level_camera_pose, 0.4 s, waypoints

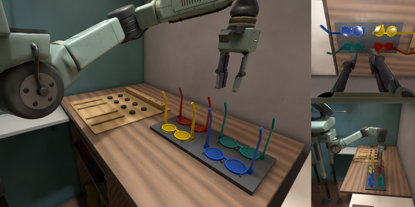R 218 118 464, -2 100 -2, -65 0 76, 33. Base. Camera 1135, 1 37 93, 100 -3 0
R555530366498600498435500576033 B500500500

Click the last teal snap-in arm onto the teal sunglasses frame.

R549527361498600498435500576060
